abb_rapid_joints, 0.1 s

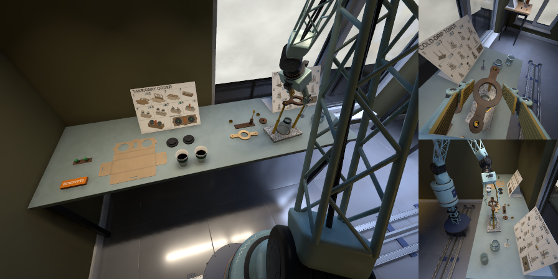R joints 26 37 112 -85 26 -56, 727 -505 293, 19 -58 -79, -95 -31 0, 86. Torso joints 220. Base. Camera 56 191 847, 64 -16 -75, -24 -97 0
MoveAbsJ [25.9,36.8,112.5,-85.0,26.3,-56.2], vmax, fine, tool0;
g_MoveTo 85.9;
Set_torso [220.1];
Set_base [0.0,0.0,0.0];

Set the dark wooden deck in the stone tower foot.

MoveAbsJ [25.9,37.4,112.8,-86.8,26.1,-54.1], vmax, fine, tool0;
g_MoveTo 76.5;
Set_base [0.0,0.1,0.0];
